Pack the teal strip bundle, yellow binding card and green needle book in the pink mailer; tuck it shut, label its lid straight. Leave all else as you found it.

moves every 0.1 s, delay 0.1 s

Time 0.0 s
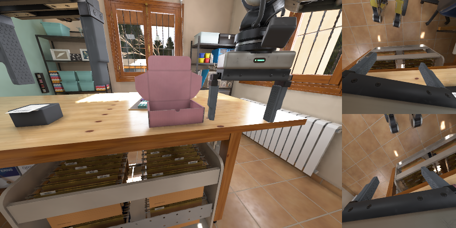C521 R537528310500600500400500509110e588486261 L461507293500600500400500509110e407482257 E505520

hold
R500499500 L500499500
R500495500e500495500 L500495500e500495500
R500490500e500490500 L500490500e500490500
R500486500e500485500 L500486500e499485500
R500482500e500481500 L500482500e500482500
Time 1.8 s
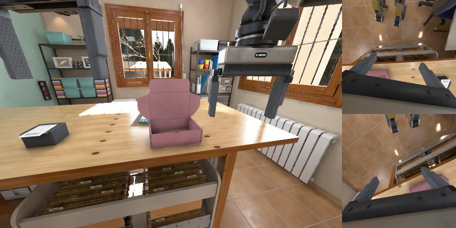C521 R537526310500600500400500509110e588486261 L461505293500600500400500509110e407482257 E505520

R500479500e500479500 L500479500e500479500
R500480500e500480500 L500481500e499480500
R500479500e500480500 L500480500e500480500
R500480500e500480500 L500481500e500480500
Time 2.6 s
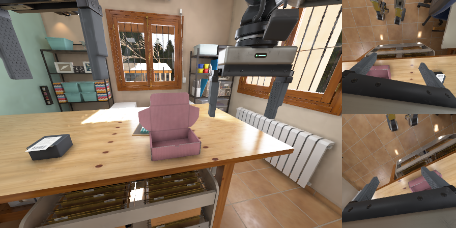C521 R537526310500600500400500509110e588486261 L461505293500600500400500509110e407482257 E505520

R500480500e500480500 L500481500e500480500
R500481500e501480500 L500481500e500480500
R500481500e501480500 L500480500e499480500
R500482500e501480500 L500482500e499480500
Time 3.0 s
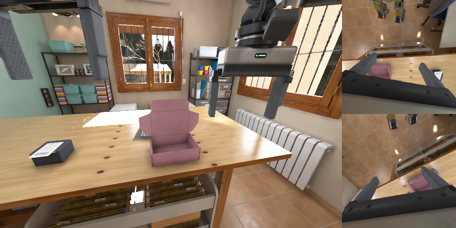C521 R537526310500600500400500509110e588486261 L461505293500600500400500509110e407482257 E505520

R500486500e502481500 L500486500e497481500
R500491500e501487500 L500491500e498487500
R500496500
hold
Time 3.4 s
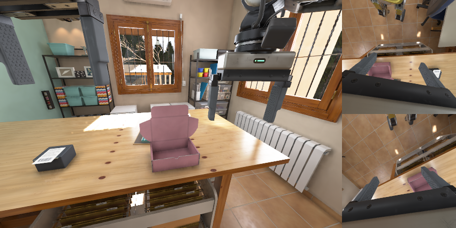C521 R537528310500600500400500509110e588486261 L461507293500600500400500509110e406482257 E505520

hold
hold
L500499500
hold
E513504
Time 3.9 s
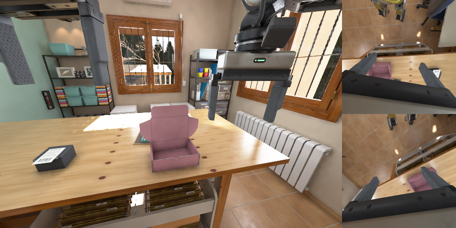C521 R537528310500600500400500509110e588486261 L461507293500600500400500509110e407482257 E505520

E539513
E573525
E605535
E626543
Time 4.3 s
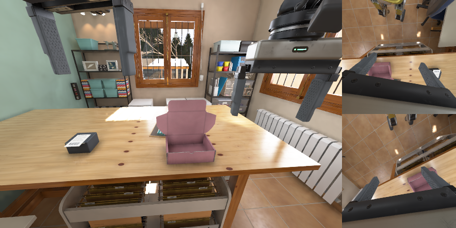C524 R552526302500600500404500527110e593485244 L474505299500600500404500527110e414481273 E516524

E634545
E627543
E605535
E571524
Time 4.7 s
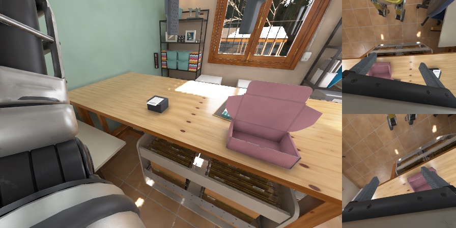C535 R584522263500600500433500574110e588480192 L516501302500600500433500574110e451476312 E547534

hold
hold
hold
hold
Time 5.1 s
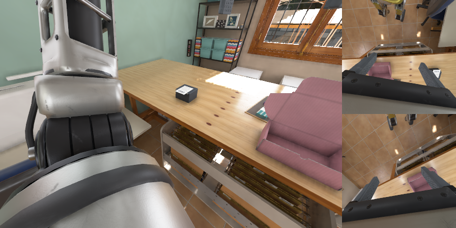C539 R589520248500600500447500585110e580479177 L529500298500600500447500585110e467475320 E558538

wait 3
B503500496
B510500487
B521500474
B531499461
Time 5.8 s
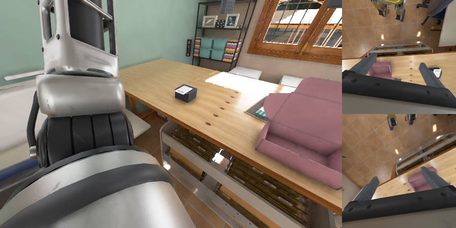C539 R589520248500600500447500585110e581479177 L530499298500600500448500585110e468475320 E558538

L504501501 B541498449
R502500499 B548497440
B554497433
B558496427
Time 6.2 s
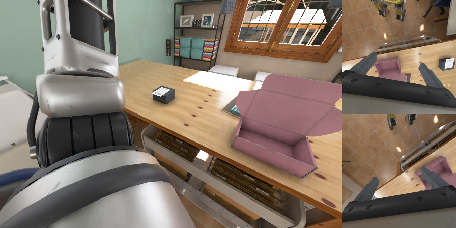C539 R589520247500600500447500585110e580479177 L530500298500600500448500585110e468475320 E558538

B560496424
B560496424
B559496426
B556496429
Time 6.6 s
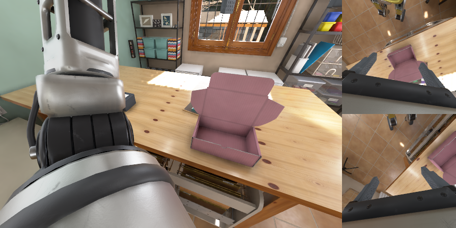C539 R589520247500600500447500585110e580479177 L530500298500600500448500585110e468475320 E558538

B550496436
B543497445
B535498455
B526500466
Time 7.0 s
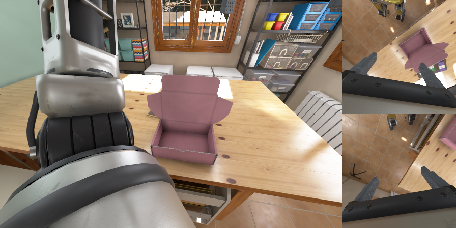C539 R589520247500600500447500585110e580479177 L530500298500600500447500585110e467475320 E558538

R498500500 B516500479
hold
R498499500 L497499499
hold
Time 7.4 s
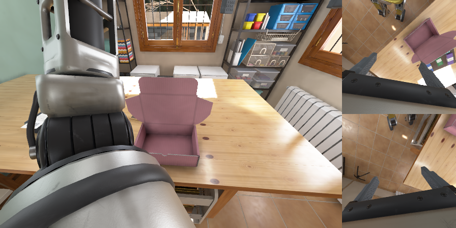C539 R589520247500600500447500585110e580479177 L530500298500600500447500585110e467475320 E558538

hold
R501501501
hold
hold
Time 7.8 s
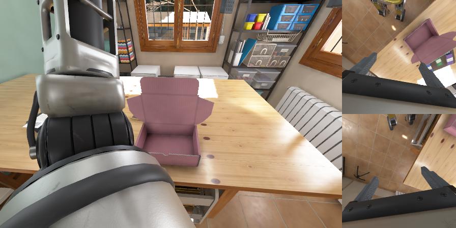C539 R589520248500600500447500585110e580479177 L530500298500600500448500585110e468475320 E558538

R498502502501499500494 L499501503500499500500
R489513516504495498500 L495507522502495498500e494513515
R478525530507491495493 L491513542504491496500e485521524
R471530538508489494500 L488515552505488495500
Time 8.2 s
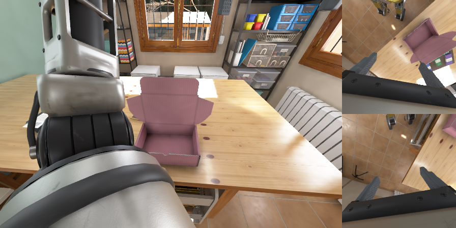C539 R587522250501600503445498583104e580479178 L529500302501600501445499583110e466477323 E558538

R470530538509488494494 L488515552506488495500
R472531537510488494500e498500520 L489515550506488496500
R473531537510488495493e496499523 L489515551506488496500e484528519
R472530538510488495500 L488515552506488495500
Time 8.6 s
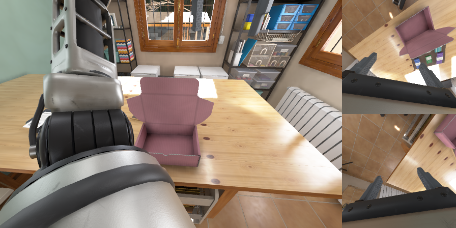C539 R575536266509598516431494572091e580479186 L524507324507599510431498572110e458487332 E558538

R471530538510488495494 L487516552506488495500
R471530537510488494500 L487517551505488496500
R471530537510488494494e487500534 L487517550505488496497
R471530538510488495500e483500536 L486519549504489497500
